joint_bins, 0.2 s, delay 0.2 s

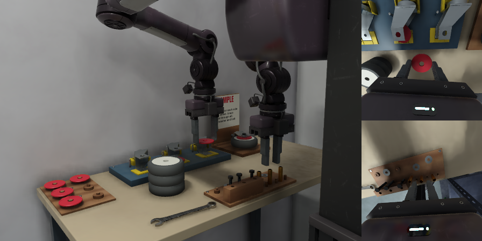R joints 80 19 -122 128 -66 -29 15, 220 -72 916, 0 1 -100, -1 -100 -1, 26. L joints 82 13 -106 90 -73 -8 -10, 426 9 942, -1 0 -100, 5 -100 0, 55. Torso joints 861. Base. Camera -447 506 1202, 88 -42 -20, -44 -90 -3

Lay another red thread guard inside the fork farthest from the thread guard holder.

128 128 128 128 128 128 128 59 119 112 123 99 135 129 124 117 128 128 128 128
